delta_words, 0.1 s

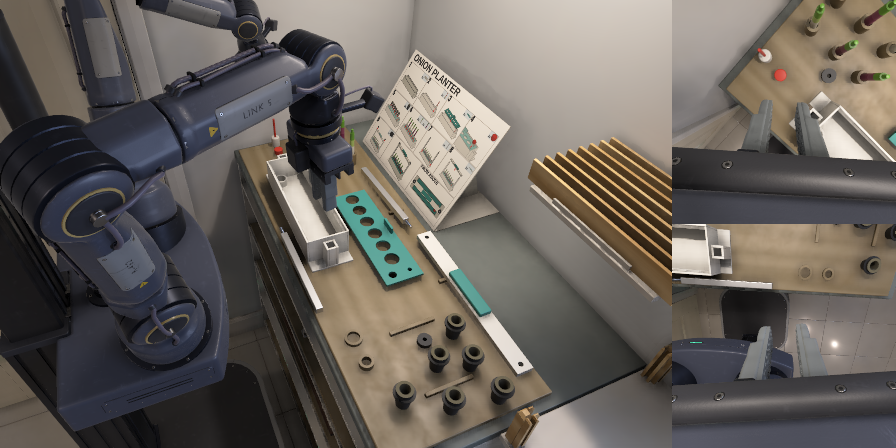R -18 502 592, 6 100 3, 51 0 -86, 22. L -171 627 1139, 11 95 29, 87 5 -48, 22. Base. Camera 854, 0 69 73, 100 0 0

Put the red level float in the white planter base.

R right 0 L left 3 down 27 away 38 tipaway 2 ccw 9 tipright 2 B500500500
